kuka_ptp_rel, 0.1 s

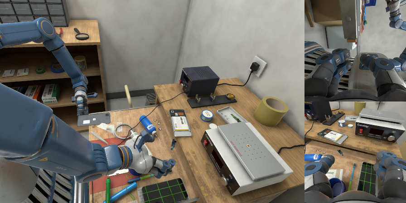R joints 15 45 -1 119 -23 -47 75, 587 -194 179, 88 22 -42, 24 -97 0, 85, tips 0 -55 116, 15 53 117, -16 53 117. L joints 63 76 15 87 21 69 22, 324 223 1, 4 -98 -17, 1 -17 98, 18, tips 0 21 116, 15 -20 117, -15 -20 117. Torso joints 123. Camera 450 -478 660, 25 71 -66, 96 -26 8

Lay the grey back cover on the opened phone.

R: GRIP(85.6)
L: PTP_REL {A1 -0.19, A2 0.14, A3 0.16, A4 1.01, A5 0.25, A6 -1.18, A7 -0.28}
L: GRIP(18.6)
